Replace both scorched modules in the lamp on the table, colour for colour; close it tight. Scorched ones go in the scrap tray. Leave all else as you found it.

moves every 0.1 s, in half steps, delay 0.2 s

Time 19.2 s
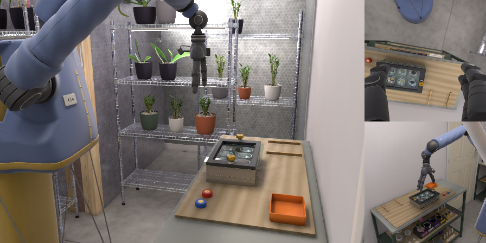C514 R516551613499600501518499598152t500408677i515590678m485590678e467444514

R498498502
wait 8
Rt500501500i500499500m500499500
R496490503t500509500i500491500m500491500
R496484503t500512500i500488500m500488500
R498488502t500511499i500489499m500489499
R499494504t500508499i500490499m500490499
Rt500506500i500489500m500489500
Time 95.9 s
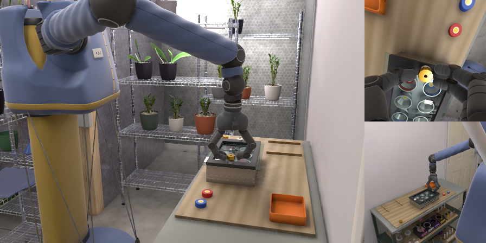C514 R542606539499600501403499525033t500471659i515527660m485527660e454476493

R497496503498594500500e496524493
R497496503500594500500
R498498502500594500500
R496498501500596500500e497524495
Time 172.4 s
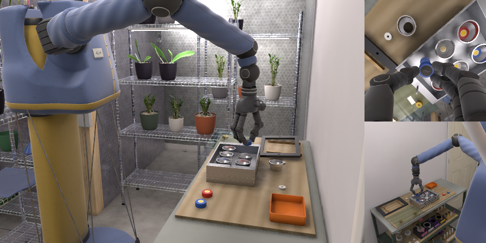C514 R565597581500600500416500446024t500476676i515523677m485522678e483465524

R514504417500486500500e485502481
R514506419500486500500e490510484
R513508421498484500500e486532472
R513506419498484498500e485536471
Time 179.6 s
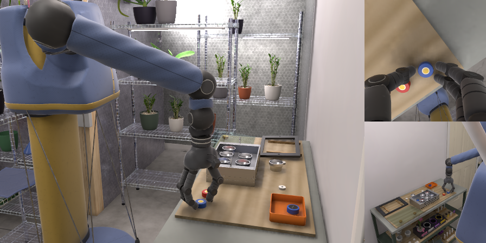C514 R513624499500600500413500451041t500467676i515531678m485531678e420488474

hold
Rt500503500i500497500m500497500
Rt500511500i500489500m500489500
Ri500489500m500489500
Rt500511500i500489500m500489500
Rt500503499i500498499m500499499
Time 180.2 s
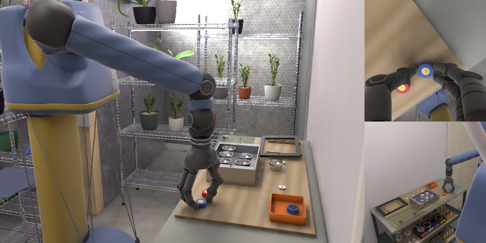C514 R513624499500600500413500451028t500474676i515525678m485525678e419488474

Rt500509496i500493497m500495497
Rt500513494i500490496m500491496
Rt500510496i500492497m500493498
Rt500511497i500490497m500491498
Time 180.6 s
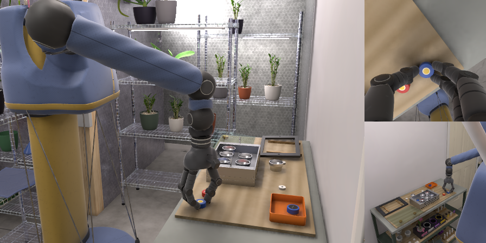C514 R513624499500600500413500451024t500476676i515523678m485523678e419488474

hold
hold
hold
R501480506
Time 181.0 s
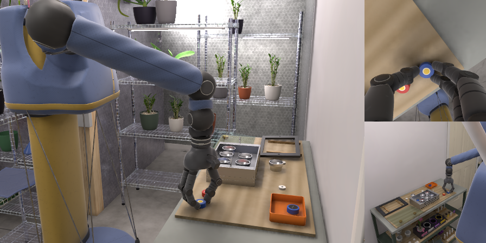C514 R513624499500600500413500451024t500476676i515523678m485522678e419488474

R505462511
R515446531
R528440553
R538438567e546472520
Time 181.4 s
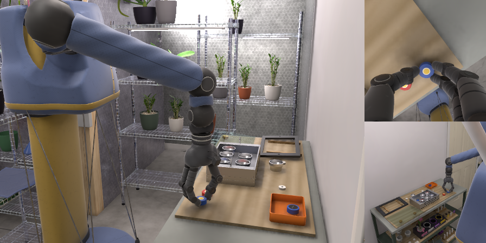C514 R515617502500600500413500451024t500476676i515523678m485522678e420485474

R541438573e553466525
R539438573e555474527
R542438577e556476528
R542450579e558478532
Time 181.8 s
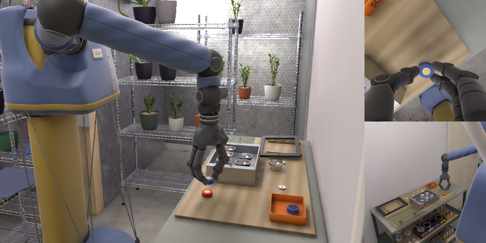C514 R523606515500600500413500451024t500476676i515523678m485522678e430478479

R545458582
R550474585
R551488589
R549496591
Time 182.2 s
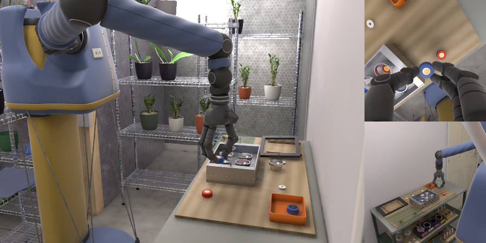C514 R533596532500600500413500451024t500476676i515523678m485522678e444474487

R549498591e573498551
R549496591e574496557
R548494587t500512495i500489497m500491497
R549496589t500512496i500490497
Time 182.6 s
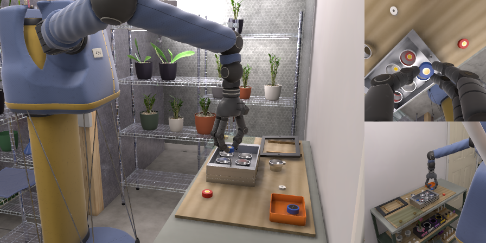C514 R546596554499600500413499451024t500476676i515523678m485522678e461473499

R551498589
R549498589t500511496
R548502587e565506569
R539526573
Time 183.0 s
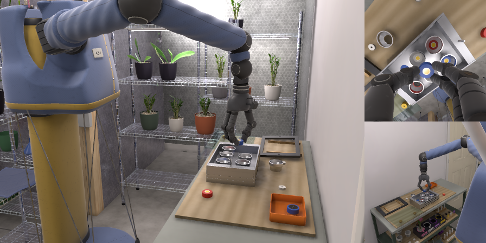C514 R557596574499600500413499451024t500477676i515523678m485522678e475474512

R529554555t500512496i500489497
R514568527t500514495i500488496m500489497
R504566507t500516494i500486495m500488496
R496550501
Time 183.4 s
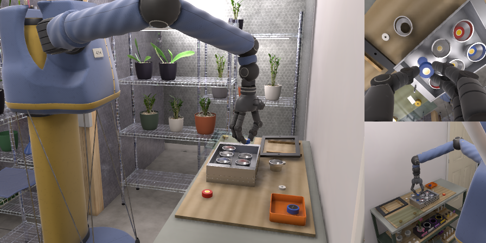C514 R564604586499600500413499451024t500477676i515523678m485522678e485480523

R496530501
R498520502t500514494i500488496m500489496
R498518502t500511496i500490497m500492497
hold
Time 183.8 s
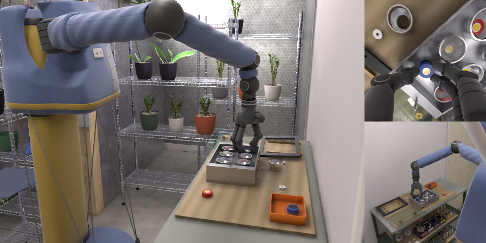C514 R564615586500600500413500451023t500477676i515523678m485522678e486485523

R498500500
hold
hold
hold
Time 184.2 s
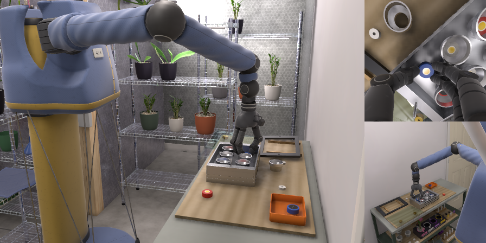C514 R564617586500600500413500451024t500477676i515523678m485522678e486486523

hold
R498498500
hold
hold
Rt500509497i500492498m500493498
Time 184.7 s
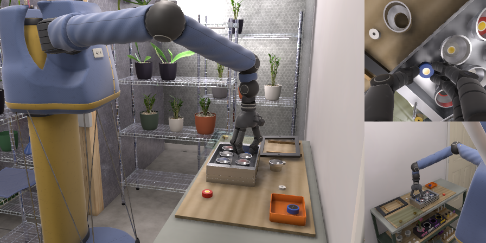C514 R564617586500600500413500451024t500476676i515523678m485522678e486486523

Rt500503499i500497499m500498499
Rt500499500i500501500m500501500
Rt500498500i500502500m500502500
Rt500497500i500504500m500504500
Rt500496500i500505500m500504500
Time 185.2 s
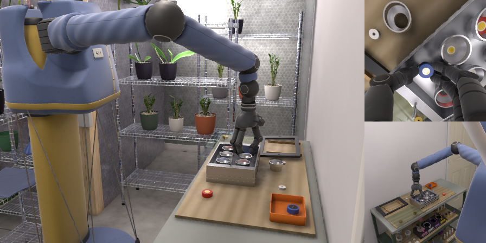C514 R564617586500600500413500451028t500474676i515524678m485524678e486486523

Rt500495500i500505500m500505500
Rt500495500i500505500
R498496502t500496500i500504500
R498482502
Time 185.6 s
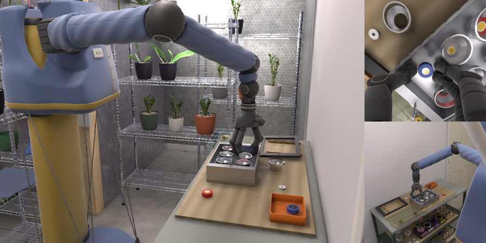C514 R564617585500600500413500451037t500469676i515529678m485528678e486486523

R498462502t500501500
R498436502i500499500
R502420502e494454501
R517424492i500498500
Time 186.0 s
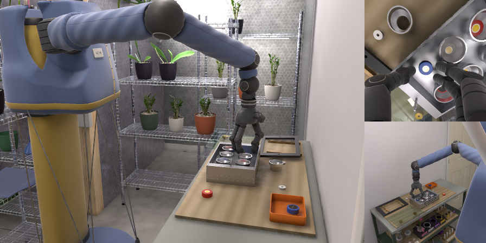C514 R564609585500600500413500451039t500468676i515531678m485529678e485482522

R537442481
R562478467
R581510457
R582524455
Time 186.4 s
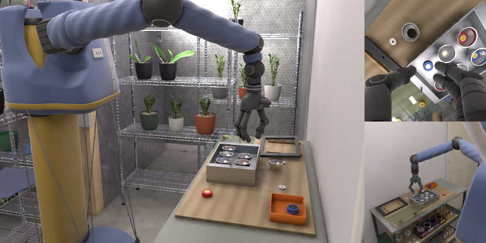C514 R575599579500600501413500451038t500469676i515530678m485529678e486476525

R576526456
R555522469
R534518480
R513510493
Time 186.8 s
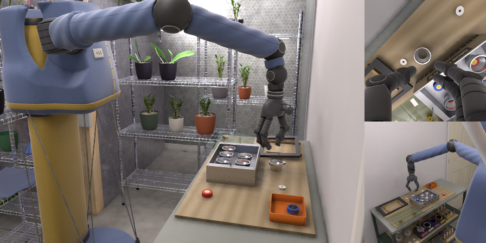C514 R589604571499600501413500451038t500469676i515529678m485529678e493481533

hold
hold
hold
R500498502
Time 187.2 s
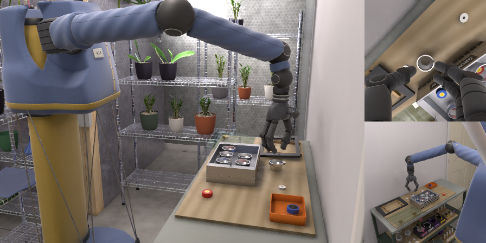C514 R591605570500600500413500451038t500469676i515529678m485529678e493482534

R500506502t500491500i500509500m500509500
R498520502m500510500
R497534503i500508500
R497544503
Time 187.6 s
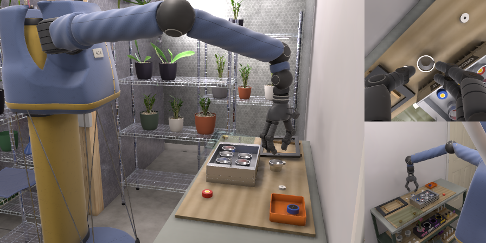C514 R591608570500600500413500451051t500462676i515536678m485536678e494484535

R497544503
R498532502
R499522504
R497520505
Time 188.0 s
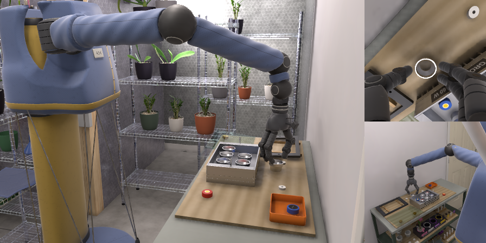C514 R591617570500600500413500451057t500460676i515539678m485539678e495490536

R497514503
hold
hold
hold
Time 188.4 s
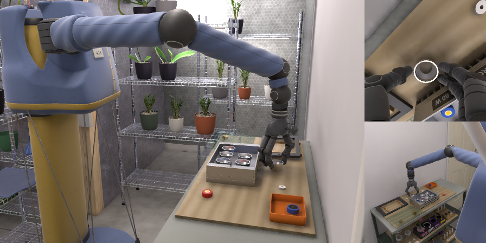C514 R591621570500600500413500451057t500460676i515539678m485539678e495492536

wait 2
Rt500508500i500492500m500492500
Rt500501500i500499500m500499500
Rt500504500i500496500m500497500
Rt500499500i500495500m500500501
Ri500495500
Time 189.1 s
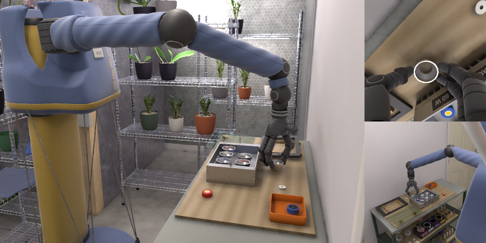C514 R591621570500600500413500451049t500463676i515534678m485536678e495492536

Rt500502500i500499500m500499500
Rt500507499i500499499m500496499
Rt500510498i500496499m500494498
R498488502t500509498i500494498m500494498e507492513
R497470503t500509498i500492498m500493498e504484509
R492444508m500493499
R478424513i500493499
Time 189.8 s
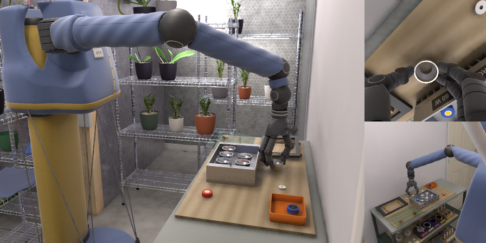C514 R591619570500600500413500451046t500466676i515534678m485534678e495489536

R464412521
R438432534
R420456547
R410480555
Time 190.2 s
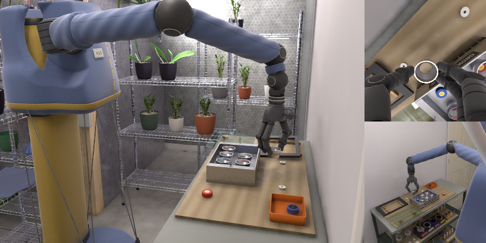C514 R585604573501600500413501451045t500466676i515533678m485534678e490479529

R417506550
R437528539
R462536523e504520501
R484532510
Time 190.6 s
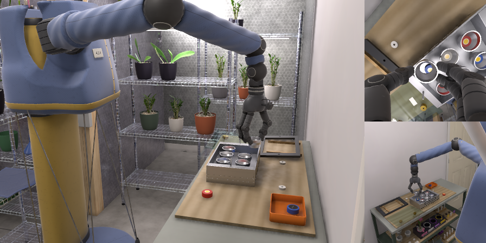C514 R566603585501600500413501451045t500466676i515533678m485534678e485479522

R495524505500498500500
R498522502
R498520502
R497520503
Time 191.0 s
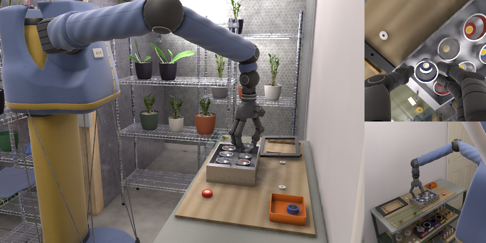C514 R564609586500600500413500450045t500466676i515533678m485534678e485481523

R498516502
hold
hold
hold
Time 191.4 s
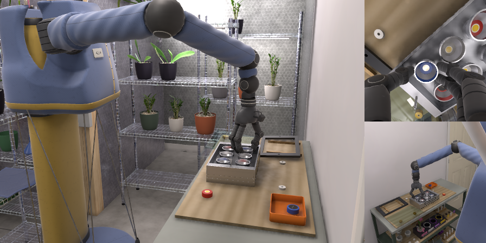C514 R564613586500600500413500450045t500466676i515533678m485534678e486484523

R498498500
hold
Rt500504499i500496499m500497499
Rt500501500i500500501m500499500
Rt500498500i500502500m500502500
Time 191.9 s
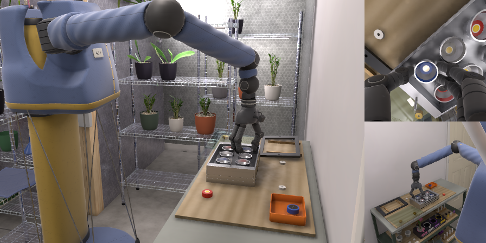C514 R564613586500600500413500450045t500466676i515533678m485534678e486484523

Rt500497500i500503500m500503500
Rt500497500i500503500m500503500
hold
Ri500502500
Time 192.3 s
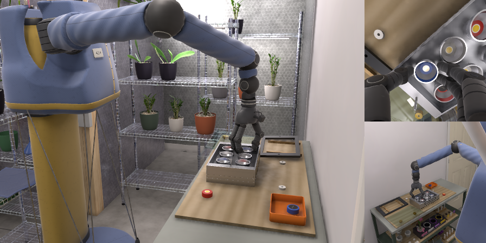C514 R564613586500600500413500450051t500463676i515536678m485537678e486484523

hold
R498488502
R498470502
R497452503500490500500
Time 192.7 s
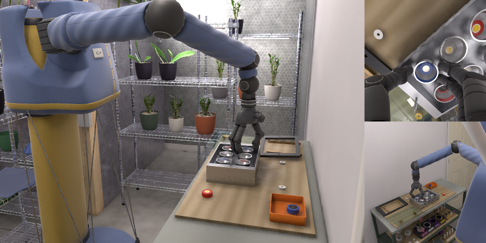C514 R564613586500600500413500450053t500462676i515538678m485538678e486483523

R491438504500470500500t500499500
R481438508498446500500
R472448511498422500500e490448502
R462466515500406502500e490456500
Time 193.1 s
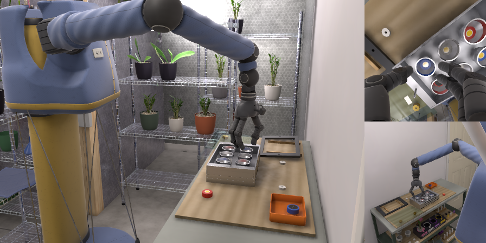C514 R563602586501600500422501437054t500461676i515538678m485538678e483475522

R456482516500402502500e489464498
R452494515500402502500
R450502515500402502500
R456512514500408502500
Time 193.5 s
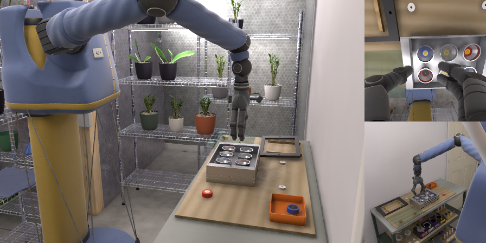C514 R555597588501600500482500402054t500461676i515538678m485538678e480465521

R470524511498422500500
R483524508500446500500
R493512504500474502500
Re500498502
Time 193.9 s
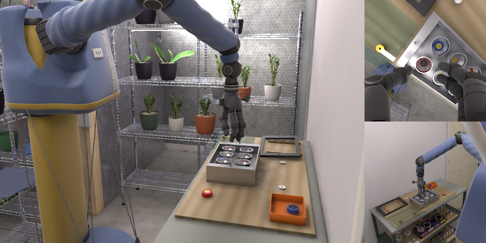C514 R547601591501600500547499412054t500461676i515538678m485538678e480463521

hold
hold
hold
R497514505t500498500i500501500m500501500
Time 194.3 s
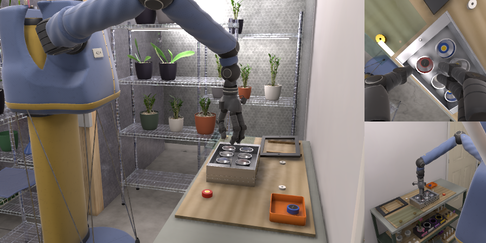C514 R547601591500600500550500413054t500461676i515538678m485538678e480463521

R495532505
R495538505t500499500
R497532503
R497528503
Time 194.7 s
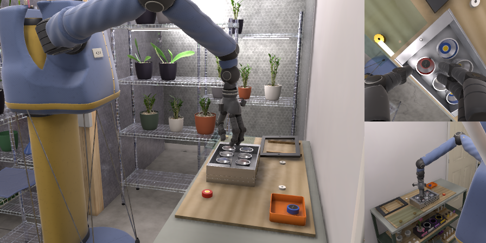C514 R546606591500600500550500413056t500460676i515538678m485538678e482467522

R497524503
R498512502
hold
hold
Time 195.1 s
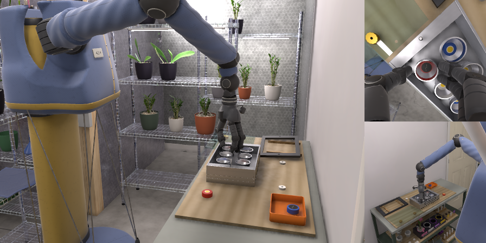C514 R546613591500600500550500413056t500460676i515539678m485538678e483470522

Rt500504500i500496500m500496500
Rt500507500i500494500m500494500
Rt500503500i500497500m500497500
Rt500505499i500495499m500496499
R498496502t500507498i500493498m500494498
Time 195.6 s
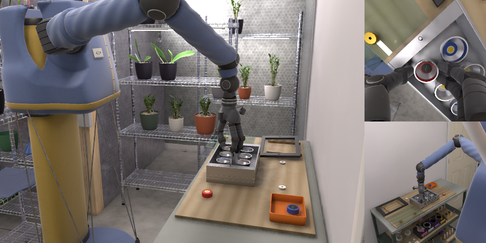C514 R546613591500600500550500413049t500464676i515535678m485535678e483470522

R497484503m500494499e498490500
R497470503t500508498i500493499m500493499
R498458502
R504454501
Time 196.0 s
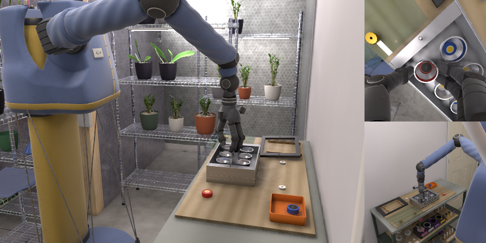C514 R546609591500600500550500413046t500465676i515534678m485533678e482468522

R530454489
R560460474
R582476463
R593490457
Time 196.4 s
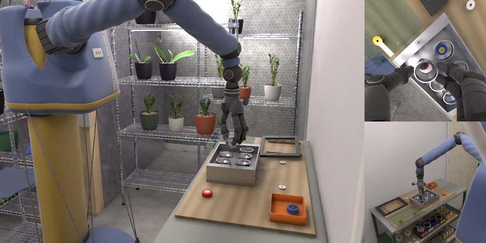C514 R555600587500600500550500413046t500465676i515533678m485533678e481463523

R595498456e528512535
R593498459e532514540
R590504461e537524545
R584520463
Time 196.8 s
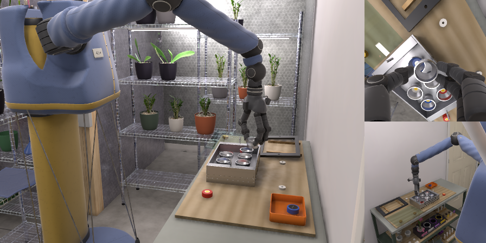C514 R574600578499600501550501413046t500465676i515533678m485533678e487465530

R565550471
R543574480
R522570489
R510552498
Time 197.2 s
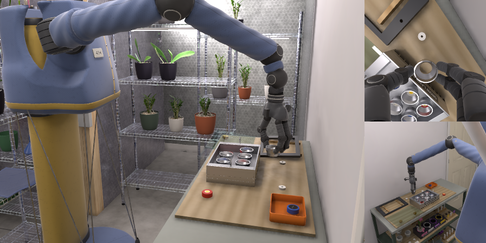C514 R589613571499600500550501413046t500465676i515533678m485533678e495475539

R500534502
R498524502
R498510500
hold
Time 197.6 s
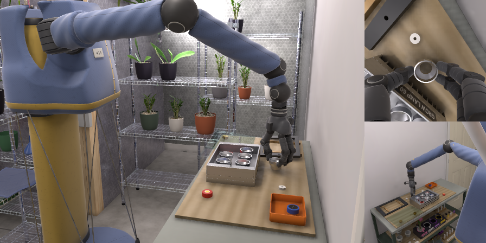C514 R590620571500600500550500413046t500465676i515533678m485533678e497481540

R498498502
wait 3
Rt500504499i500497499m500497499
Rt500501500i500499500m500499500
Rt500498500i500502500m500502500
Rt500497500i500503500m500503500
hold
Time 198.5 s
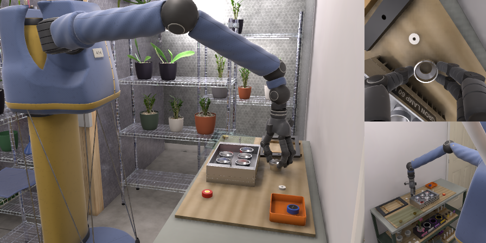C514 R590621571500600500550500413047t500464676i515534678m485534678e497481540

hold
R498488502i500502500m500502500
R498472502t500499500
R495448503
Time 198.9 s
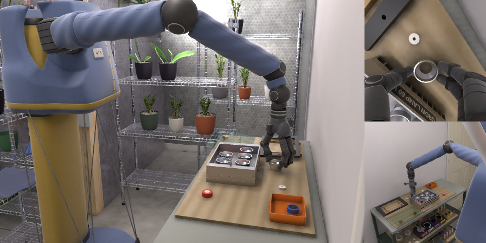C514 R590621571500600500550500413052t500462676i515537678m485536678e497481540

R487424507
R467420518
R441430530500502500500
R418450537
